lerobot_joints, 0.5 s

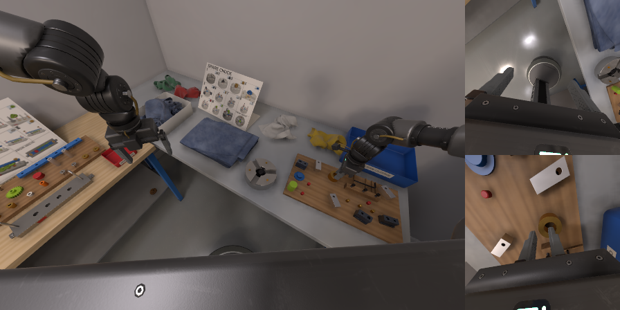R joints 88 61 -122 88 -56 0 -115, 459 -523 70, 0 0 -100, 79 -61 0, 24. L joints 129 32 -127 128 -59 18 -168, 430 240 321, 0 0 -100, 22 -98 0, 110. Torso joints 875. Base. Camera 124 -4 712, 60 -3 -80, -6 -100 0
{"right_j1.pos": 87.8, "right_j2.pos": 61.4, "right_j3.pos": -122.2, "right_j4.pos": 87.6, "right_j5.pos": -56.0, "right_j6.pos": 0.2, "right_j7.pos": -115.5, "right_grip.pos": 22, "left_j1.pos": 129.3, "left_j2.pos": 32.0, "left_j3.pos": -127.2, "left_j4.pos": 127.8, "left_j5.pos": -59.0, "left_j6.pos": 17.6, "left_j7.pos": -167.6, "left_grip.pos": 100, "t1.pos": 874.8, "forward.pos": 0.0, "left.pos": 0.0, "turn_left.pos": 0.0}

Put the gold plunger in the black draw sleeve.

{"right_j1.pos": 84.8, "right_j2.pos": 60.2, "right_j3.pos": -122.3, "right_j4.pos": 85.5, "right_j5.pos": -53.3, "right_j6.pos": 0.0, "right_j7.pos": -116.0, "right_grip.pos": 22, "left_j1.pos": 129.3, "left_j2.pos": 32.1, "left_j3.pos": -127.2, "left_j4.pos": 127.8, "left_j5.pos": -59.0, "left_j6.pos": 17.6, "left_j7.pos": -167.5, "left_grip.pos": 100, "t1.pos": 874.8, "forward.pos": 0.1, "left.pos": 0.0, "turn_left.pos": 0.0}
